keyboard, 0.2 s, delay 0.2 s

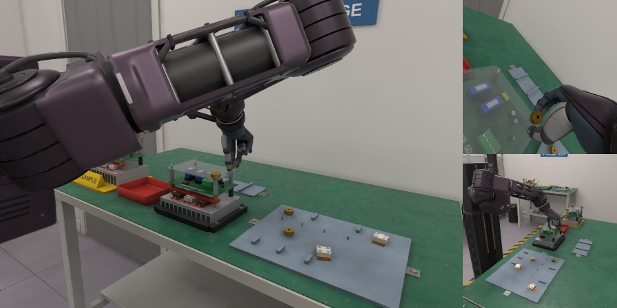R 6 199 702, 0 100 -1, 35 1 94, 24, tips 12 21 104, 20 58 105, 6 58 105, -9 35 53, -18 33 48. Base. Camera 324, 1 24 97, 100 -2 0

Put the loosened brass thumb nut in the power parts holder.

> a1 k1 e23 x5 thumb 0 4 1 index 0 -3 1 middle 0 -4 1 ring 0 -1 1 little -1 0 1
